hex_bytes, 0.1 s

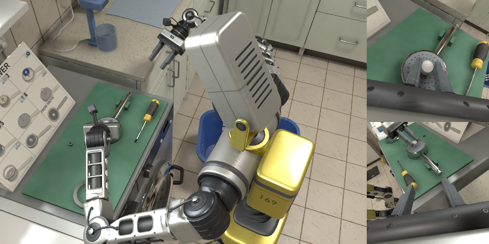R -66 999 1089, -59 54 -60, -71 0 70, 54. L -241 1075 845, -4 60 80, 100 0 5, 25. Base. Camera 1996, 3 78 62, 100 -3 0

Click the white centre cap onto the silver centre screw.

80080080080080080082C7EB800813800800800FEF800800800
